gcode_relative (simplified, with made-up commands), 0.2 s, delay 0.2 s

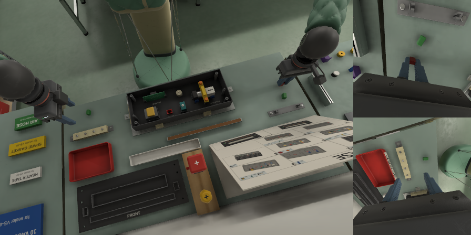R 753 -162 149, 0 0 -100, -97 -23 0, 60. L 608 621 27, 0 0 -100, 15 -99 0, 15. Camera 975 241 665, -34 -7 -94, 1 100 -8

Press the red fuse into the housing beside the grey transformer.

T2 G91 G1 X0.2 Y-1.7 Z15.8 A0.0 B0.0 C0.0 S0.4
